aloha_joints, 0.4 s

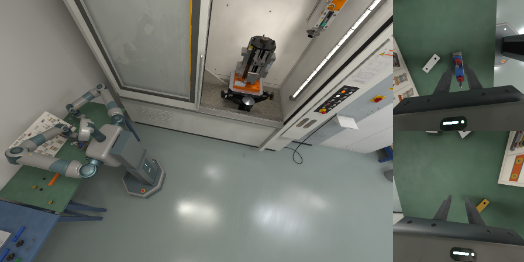R joints 102 49 -108 107 -85 79 -27, 586 -290 73, 0 0 -100, 99 -11 0, 44. L joints 112 6 -113 106 -73 65 1, 502 -59 97, 0 0 -100, -100 1 0, 40. Torso joints 685. Base. Camera -731 395 1460, 5 -52 -85, -98 -18 5
[1.958, 0.104, -1.979, 1.843, -1.270, 1.136, 0.012, 0.31, 1.777, 0.860, -1.879, 1.867, -1.490, 1.386, -0.479, 0.34, 0.685, 0.000, 0.000, 0.000]

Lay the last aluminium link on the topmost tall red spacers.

[1.997, 0.363, -2.049, 2.005, -1.320, 1.131, -0.092, 0.31, 1.747, 0.647, -1.876, 1.804, -1.481, 1.345, 0.029, 0.34, 0.685, 0.000, 0.000, 0.000]
